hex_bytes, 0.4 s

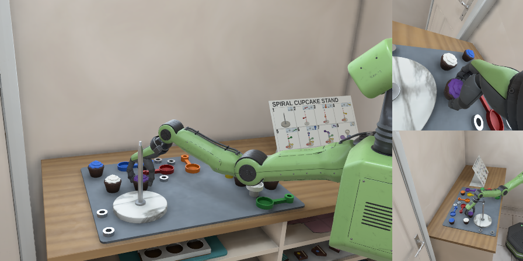R -159 629 1227, 0 100 0, -91 0 42, 50, tips 15 13 125, 24 79 126, 6 78 126, -10 40 66. Base. Camera 671, 2 34 94, 100 -5 0

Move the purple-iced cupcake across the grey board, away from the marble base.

800800800800800800A627FF8657F48028087F47FC7C77F48008007DB800800800
